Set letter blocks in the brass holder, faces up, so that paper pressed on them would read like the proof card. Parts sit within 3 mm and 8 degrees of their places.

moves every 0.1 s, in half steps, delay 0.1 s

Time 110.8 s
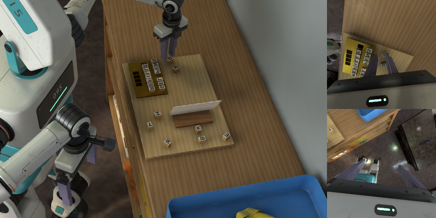C551 R464801427500600500463500407128e412747375 L529863607499600500573501569029e458795629

L507508502
L500506500
hold
L500500500
hold
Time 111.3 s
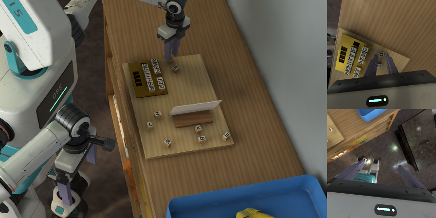C551 R464801427500600500463500407128e412747375 L530864608500600500570500572029e458795629

hold
L500508500
L500516500
L500520500
L500522500500500500483
L500516500
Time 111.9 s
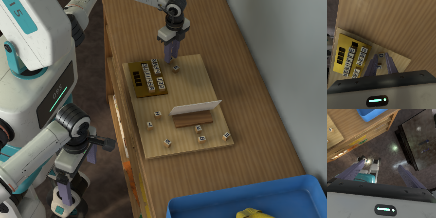C551 R464801427500600500463500407128e412747375 L530868608500600500570500572029e458795629

L500508500500500500471
hold
hold
hold
L500496500
L500484500
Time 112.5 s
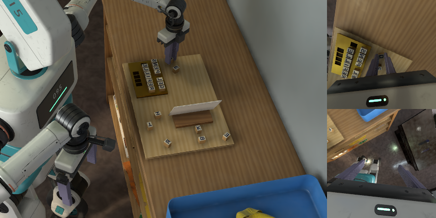C551 R464801427500600500463500407128e412747375 L530869608500600500570500572021e459795629

L500470500500502500500
L498460499500510500500
L496458499500524500500
L494472500500548502500e498510499
L491490498500570502500
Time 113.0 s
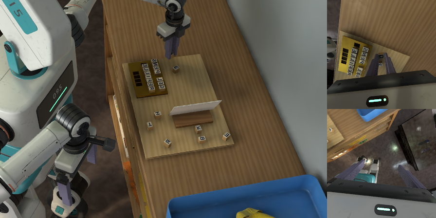C551 R464801427500600500464500407128e412747375 L530860608500600500579500561021e458796629

L487498497500584500500
L483500496500590500500
L480496495500592500500e484510502
L476496494500594500500
L471496493500596500500
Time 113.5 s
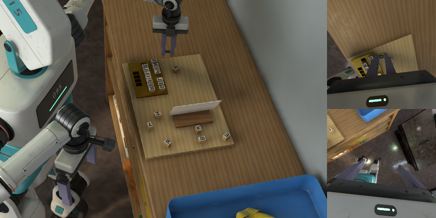C551 R464801427500600500463500407128e412748375 L525859606500600500599500483021e453798629

L469496493500596500500e474506502
L465498492500594500500e469510501
L463500491500594502500e469514500
L465500490500594502500e471512499
L467502492498594500500e471502501
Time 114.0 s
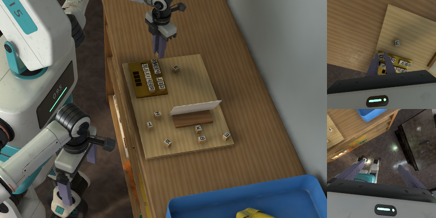C551 R464801427500600500464500407128e412747375 L516858604500600500547500412021e445800630

L469504493498596500500e471500501
L471502493500596500500e475506498
L476502494500594500500e479500499
L478504495500594502500e482500501
L483504496500596502500e485502500
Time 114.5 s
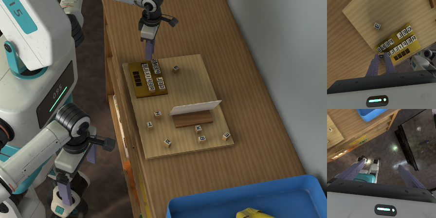C551 R464801427500600500464500407128e412747375 L509859603500600500468500405021e439800630

L485504498500594500500e485496500
L489502497500588500500e488494501
L491502496500578500500e492498500
L495502497500556500500e494500500
L496502499500534500500
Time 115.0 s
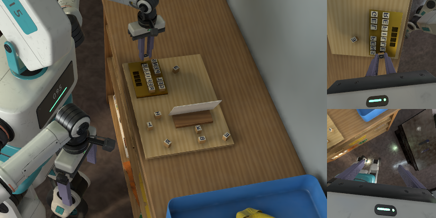C551 R464801427500600500463500407128e412747375 L505860601500600500406500466021e435800630

L498504500500516500500
L500506500
L500504500
hold
hold
